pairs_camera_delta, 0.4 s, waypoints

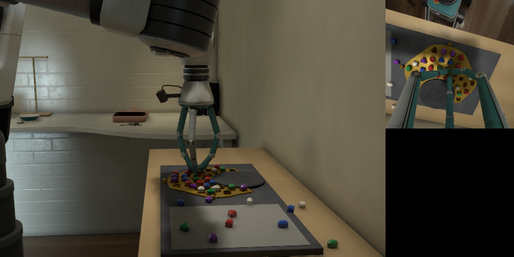R 8 90 961, 0 98 18, 19 -17 97, 10, tips 0 -11 199, 9 5 200, -11 6 200. Base. Camera 301, 0 -98 -17

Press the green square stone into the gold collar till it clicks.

position x=+0 y=+9 z=+2 grip=-9 thumb thumb_x=+0 thumb_y=+9 thumb_z=+0 index index_x=-7 index_y=-3 index_z=+0 middle middle_x=+8 middle_y=-5 middle_z=+0 | base forward=+0 left=+0 turn_left=+0.0
